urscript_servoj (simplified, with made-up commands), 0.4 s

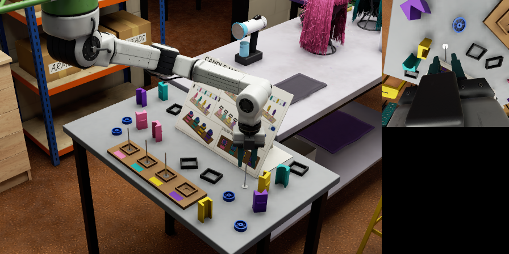R joints -15 63 92 86 -63 -87 63, 728 -272 962, 0 0 -100, -70 71 0, 30. Torso joints 591. Base. Camera -291 -1131 1944, 57 62 -54, 74 -67 0
servoj([-0.2625, 1.1006, 1.6051, 1.5037, -1.1041, -1.5105, 1.0971])
rq_move(174)
set_torso([0.591])
set_base([0.000, 0.000, 0.0000])

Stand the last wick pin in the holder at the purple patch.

servoj([-0.2596, 1.0846, 1.6128, 1.4818, -1.0900, -1.4929, 1.1092])
rq_move(255)
set_base([0.000, 0.000, -0.0002])
